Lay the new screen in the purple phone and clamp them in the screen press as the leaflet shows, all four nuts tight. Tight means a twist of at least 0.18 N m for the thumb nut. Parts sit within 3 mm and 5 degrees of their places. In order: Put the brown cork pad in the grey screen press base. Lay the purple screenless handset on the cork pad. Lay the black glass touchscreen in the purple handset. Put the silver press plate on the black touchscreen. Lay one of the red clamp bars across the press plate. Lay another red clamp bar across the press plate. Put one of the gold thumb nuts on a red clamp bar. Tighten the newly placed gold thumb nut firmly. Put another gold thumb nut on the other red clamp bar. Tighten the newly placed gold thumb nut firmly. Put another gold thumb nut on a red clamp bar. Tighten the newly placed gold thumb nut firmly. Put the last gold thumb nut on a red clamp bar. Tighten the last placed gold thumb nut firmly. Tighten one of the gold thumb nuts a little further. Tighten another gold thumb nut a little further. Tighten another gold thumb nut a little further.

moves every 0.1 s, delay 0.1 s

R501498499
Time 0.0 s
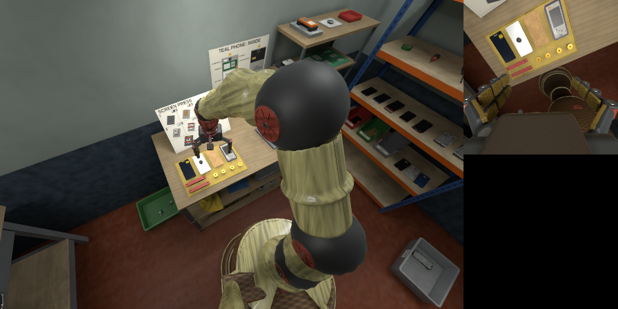C557 R482668362501600499599499512132e526534292

B502499506
B507495519
B514491538
B520488554
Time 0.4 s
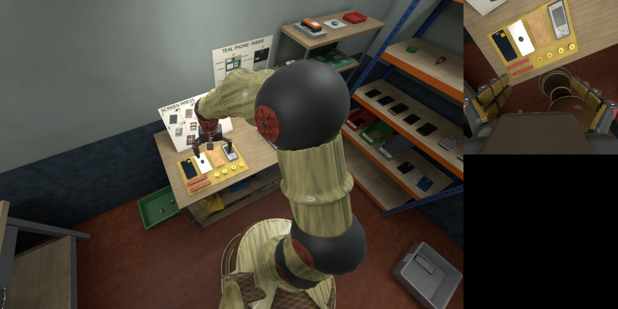C557 R482667362501600499599499512132e526534293

B524486564
B525486565
B522487559
B517490546
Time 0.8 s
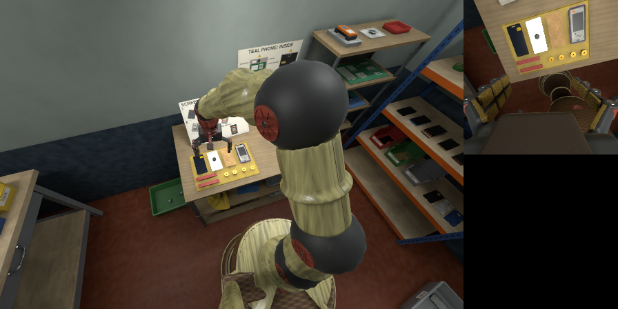C557 R482668362501600499599499512132e526534292

B510493528
hold
hold
hold
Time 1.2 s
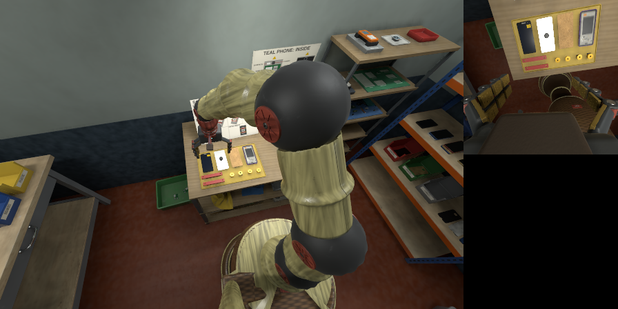C557 R482668361501600499599499512132e526534292

hold
hold
R506506505500499500460
R511514511500499500460
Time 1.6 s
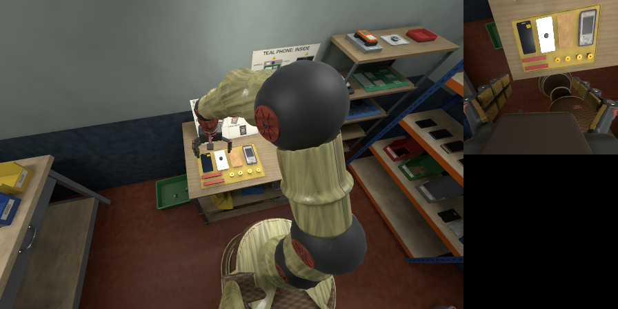C557 R482668362501600499599499512132e526534292

R518525520500498500460
R523532527
R526537530501497500500
R526537531502497500460
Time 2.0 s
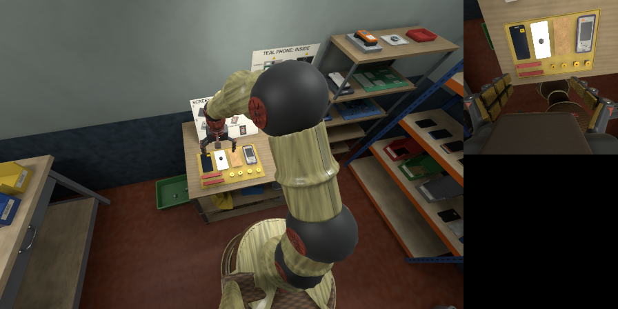C557 R489679371501600498599499514123e525539301

R526537530502497500460
R526537530501498500466
R527538530501498500500
R526539530501498500500
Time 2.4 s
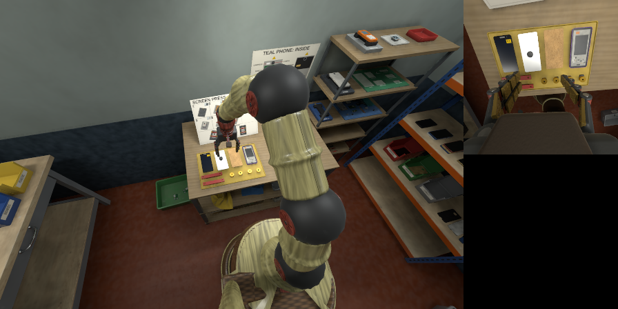C557 R498694383501600498598500518091e525548315

R525539529501497499500
R523538527
R517532519502498500500
R511525511502498500500
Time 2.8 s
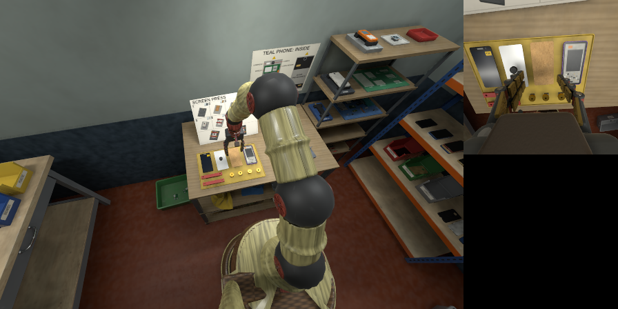C557 R507711394501600498598499521077e527560328

R505512504
hold
R501498499
hold
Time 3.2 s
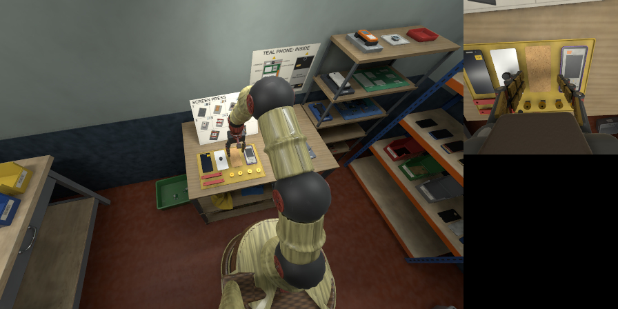C557 R509716396501600499597499522077e527565333

R501499500
hold
hold
R501497499
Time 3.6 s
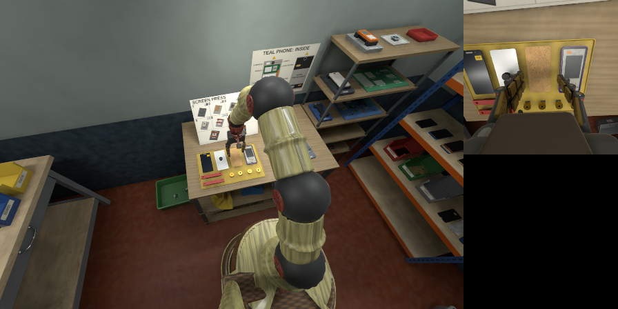C557 R509716397501600500597499522077e527565333

hold
hold
hold
R500509499
R499519499
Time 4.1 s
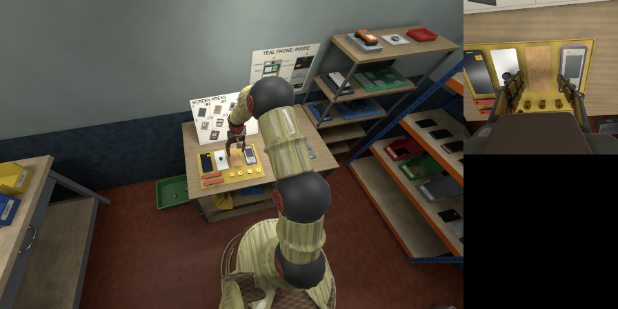C557 R509715397501600500597499522077e527565333

R498527498
R498526500
R500521498
R501513498
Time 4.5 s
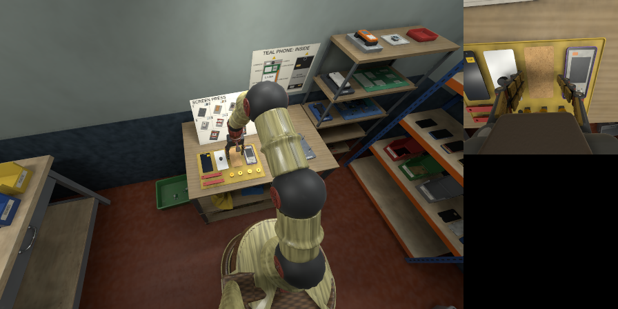C557 R508725396502600499597499522077e525572337

R501505499
hold
hold
hold
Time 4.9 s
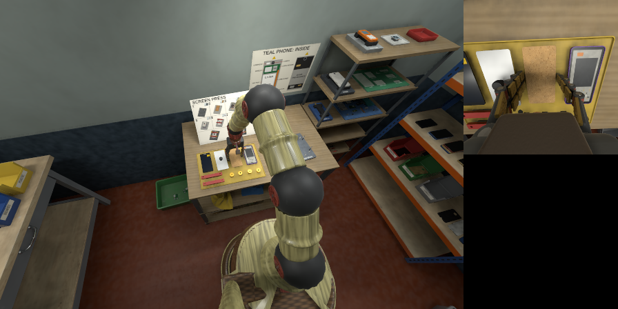C557 R508729396501600500597499522077e525574338

hold
hold
R502498499
hold
hold
hold
R501498499500500500487
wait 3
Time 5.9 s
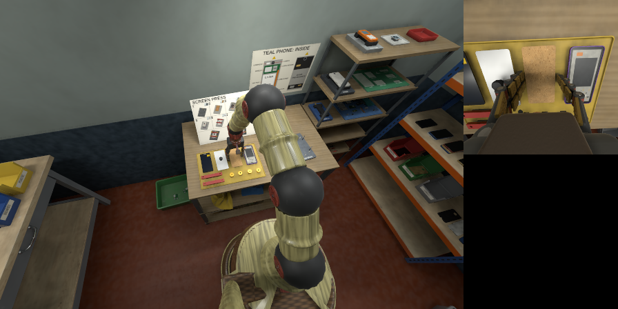C557 R508729396501600500597499522077e525574338

hold
hold
hold
hold
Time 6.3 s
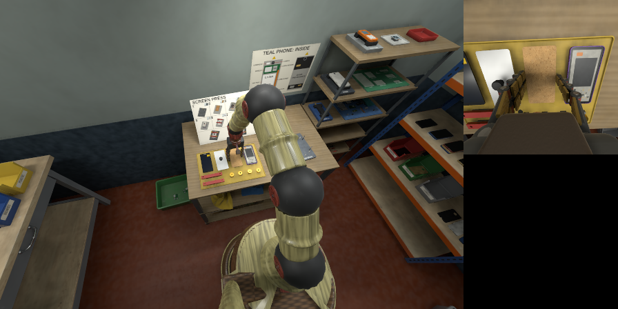C557 R508729396501600500597499522069e525574338

hold
hold
R501488499
R502476499
R508461501
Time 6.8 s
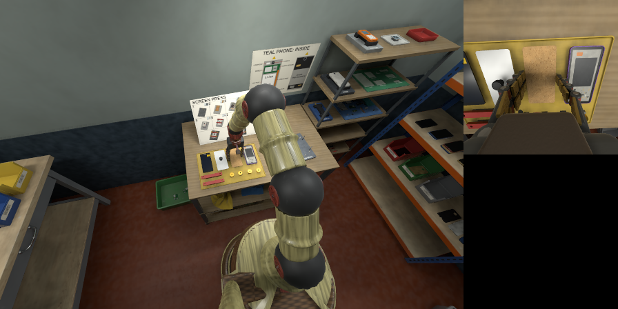C557 R508728396502600499597499522069e525574338

R518458501500499500500
R534466506
R548481508499499500500
R557494509499499500500
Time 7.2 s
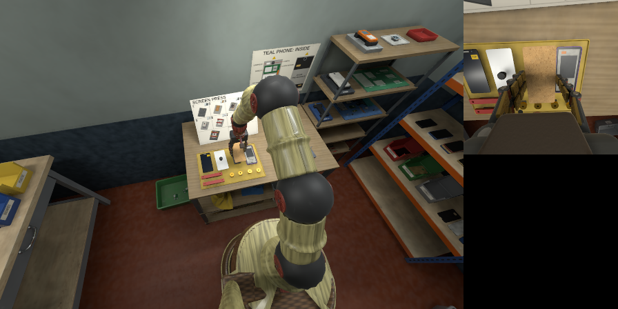C557 R515714398501600501597499523069e531564333

R558498510
R557499509500499499500
R557499508
R557499508500498499500
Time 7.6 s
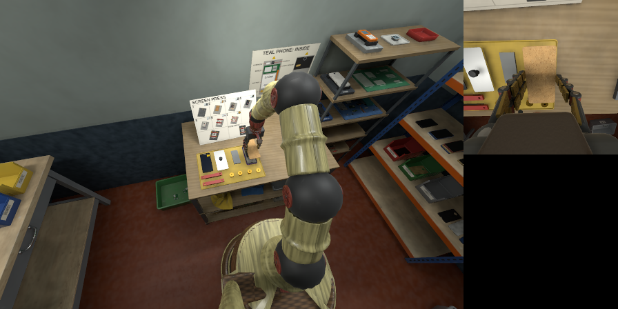C557 R536712402500600499597500525069e543563334

R557498509
R557498510
R557499509500499499500
R556499509500498499500
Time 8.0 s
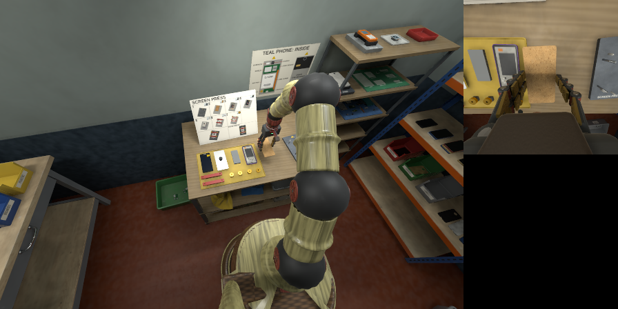C557 R559712406500600499596500527069e555565336

R556498509501498499500
R556498509
R556499508500499499500
R556498509500498499500
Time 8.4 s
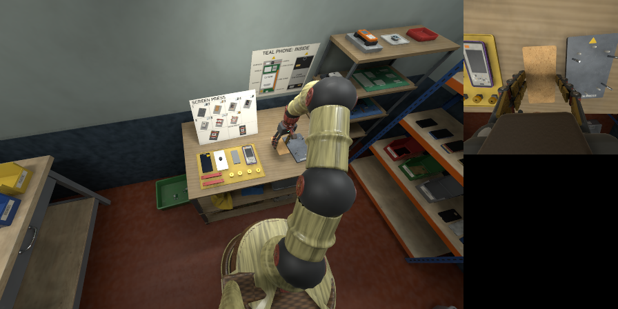C557 R581713410500600499596500529069e567569337

R555498509
R555499509501499499500
R552501508501499499500
R541503506
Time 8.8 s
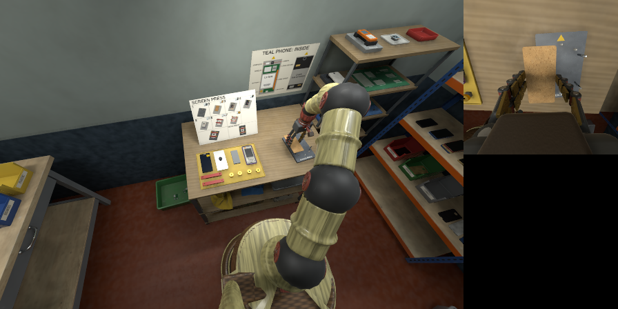C557 R603713414500600499595500531069e578575339

R528505504
R513504502
hold
R499498499500499499500
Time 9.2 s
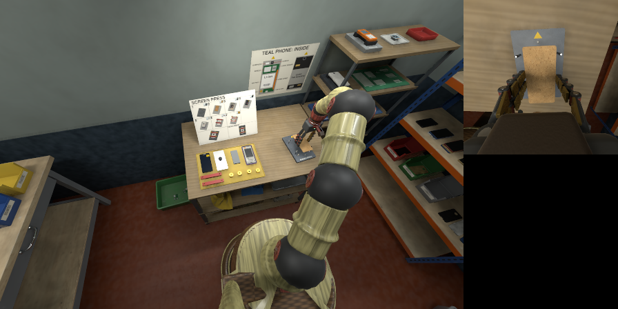C557 R616715416500600499595500531069e584580340

hold
hold
R498507499
R497515500
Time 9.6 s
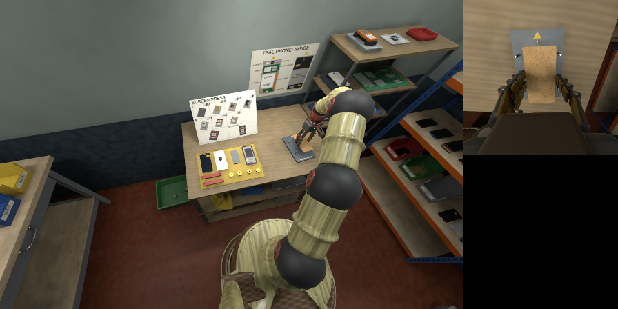C557 R616715416501600499595499532069e585580340

R496521501
R496519502
R497515500
R499509499
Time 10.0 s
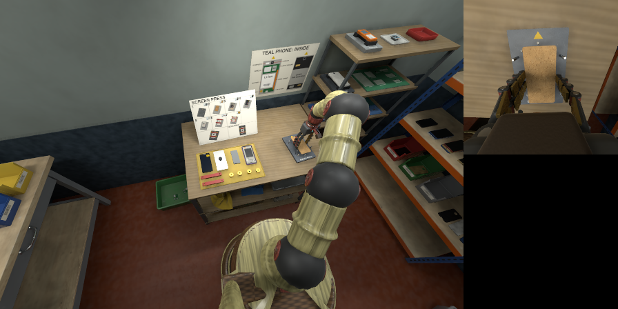C557 R615723417501600499595499532069e585585343

R500506498
R499506498
R499508498
R500509498
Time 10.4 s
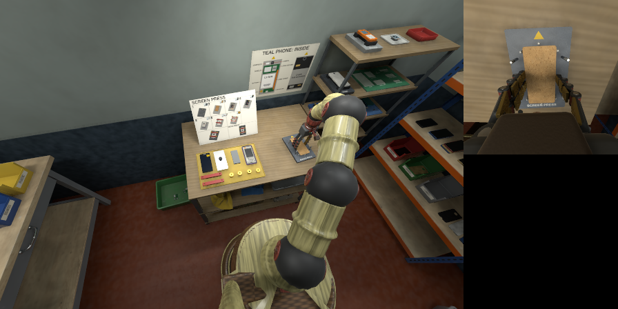C557 R615726418502600499595499532069e585588344

R500504498
hold
hold
R500499498500500500515
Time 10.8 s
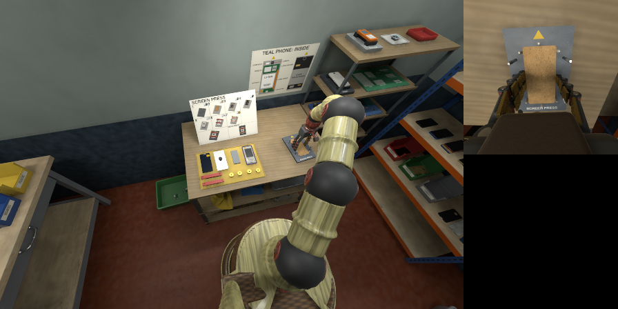C557 R615729417501600500595499532069e586589344

hold
hold
hold
hold
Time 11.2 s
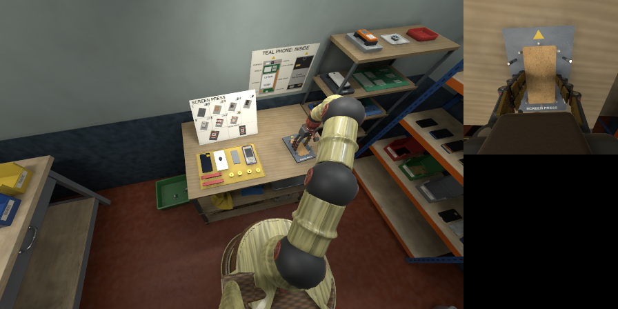C557 R615729417501600500595500532070e586589344

hold
hold
hold
hold
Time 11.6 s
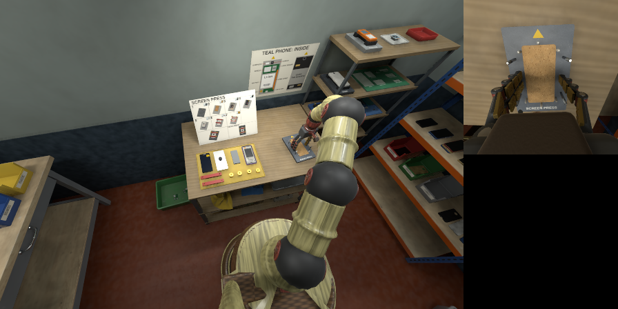C557 R615729417501600499595500532084e586589344

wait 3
R498498499
R497497499
hold
hold
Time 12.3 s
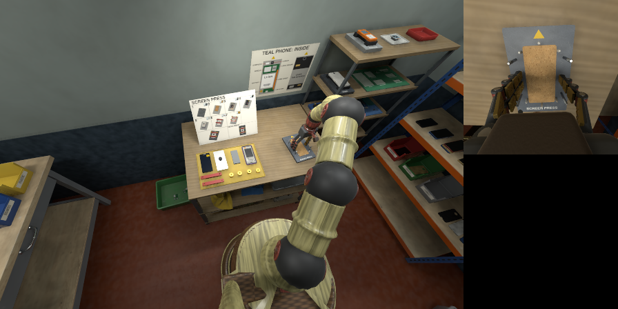C557 R614729417501600499595499532084e585589344

hold
R499487499
R498475499
R493459498
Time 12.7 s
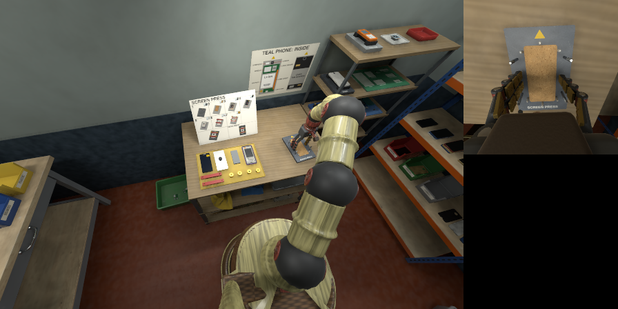C557 R614726417501600499595499532084e585588344

R484456495
R468464493500501500500
R452481490499502500500
R442494489499502500500
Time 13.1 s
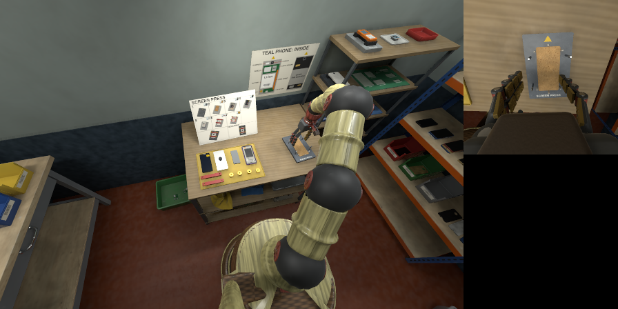C557 R606712415501600500595499531084e580576339

R441497490500502500500
R442498489500502501500
R442498487500502501500
R442498487499502501500
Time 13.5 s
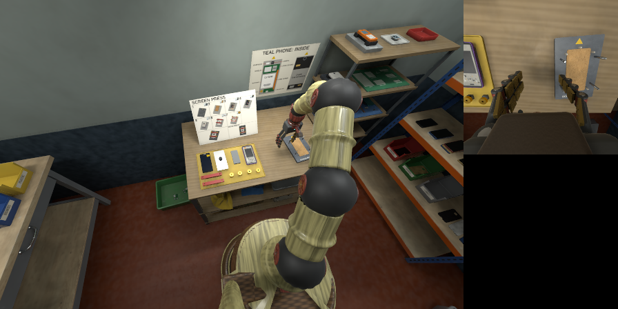C557 R583711411501600500596499528084e569570337

R442499488499502501500
R442498489500503501500
R442498489500503501500
R442499487
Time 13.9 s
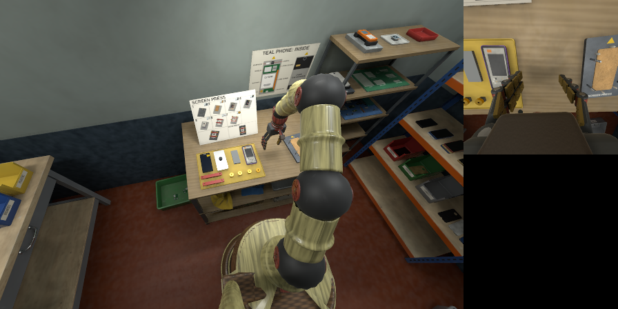C557 R560711406501600500597499525084e557566335

R442500488500502502500
R444506488
R450512490500502501500
R465519492499502501500
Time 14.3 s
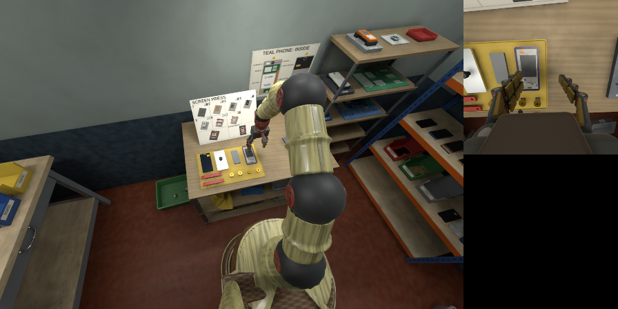C557 R538713402501600500597499522084e545564334

R482521495
R495515498
hold
hold
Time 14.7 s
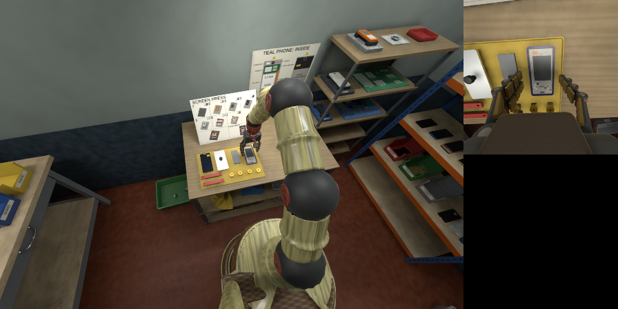C557 R531720400501600499598500521084e540569336

R501498498
hold
hold
hold
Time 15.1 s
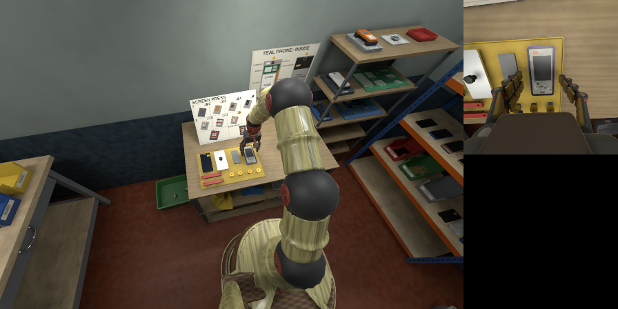C557 R531720401500600499598500521084e539569337

R503499500
hold
hold
hold
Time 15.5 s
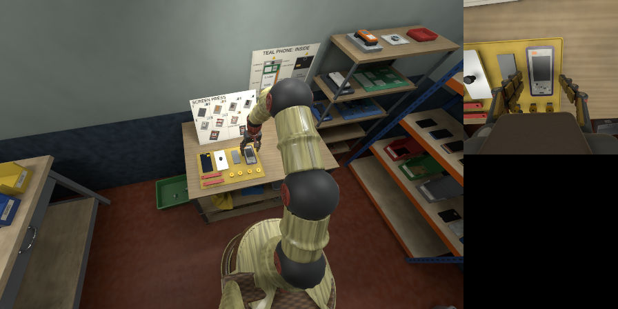C557 R531721401500600499598500521084e540569337

R501505499
R501512499
R501516499
R501513500
R501511499
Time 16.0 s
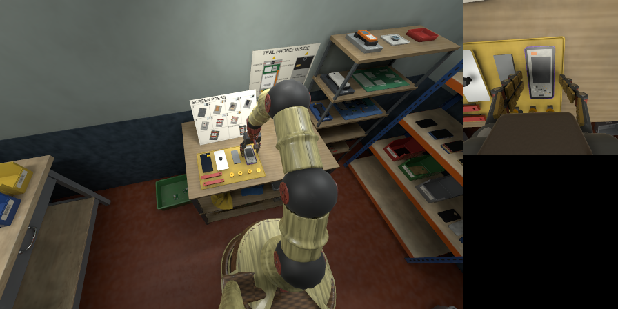C557 R531725401500600499598500521084e540572339

R501508498
hold
R501500499
hold
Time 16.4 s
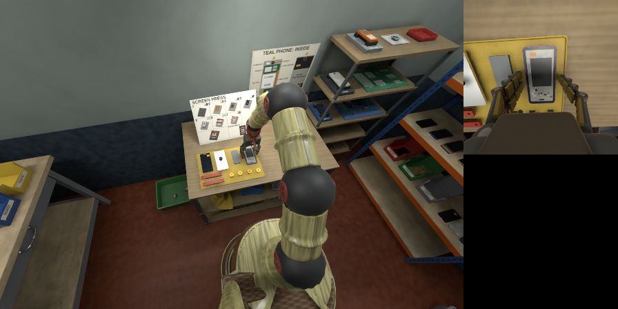C557 R531729401500600499598500521084e539575340

hold
R501498500501500500480
hold
hold
Re500503508
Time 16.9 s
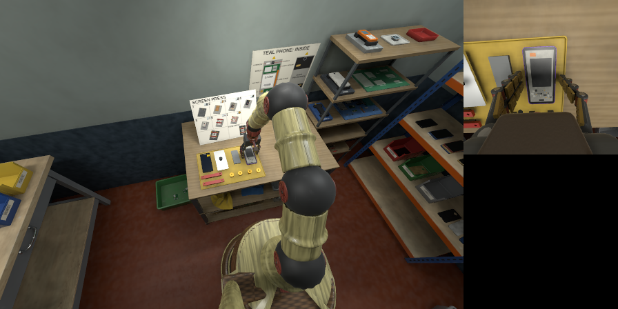C557 R531729401500600499598500521084e539574340

hold
hold
hold
hold
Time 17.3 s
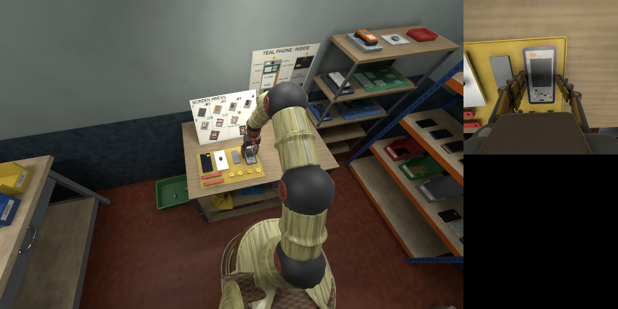C557 R531729401500600500598500521070e539574341

hold
R501499498500500500494
hold
hold
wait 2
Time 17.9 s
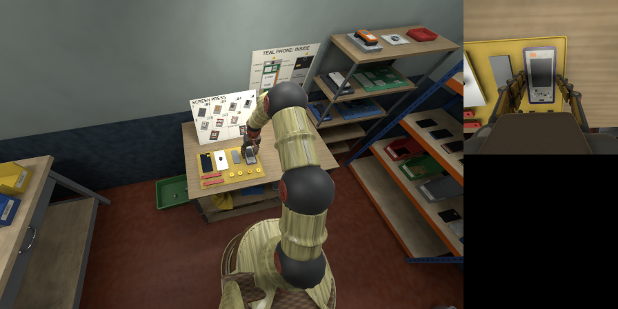C557 R531729401500600500598500521069e539574341

hold
R500487499
R502475500500503500500
R511462503500514500500
R523460504499527500500
R537470506500538501500
